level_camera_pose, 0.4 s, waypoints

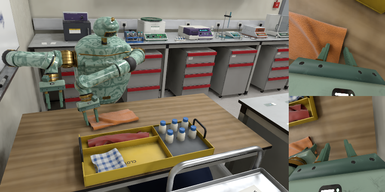R -407 521 906, 13 93 -34, -94 1 -35, 45. L -249 644 964, 22 94 -26, -86 6 -51, 45. Base. Camera 1462, 2 44 90, 100 -5 0
R398630477513593466406501465045 L438661491522594474414506449045 B500500500

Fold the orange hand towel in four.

R398630476 L438662491524594476414509449045
